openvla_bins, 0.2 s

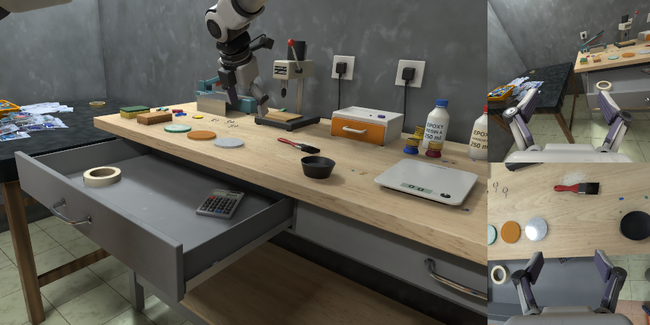R 10 -132 858, 19 66 73, 72 41 -56, 86. L -843 -201 790, 49 -21 85, 81 46 -36, 96. Camera 459, 3 -94 -33

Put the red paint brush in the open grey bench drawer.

153 133 149 139 111 108 220 128 128 128 128 128 128 255
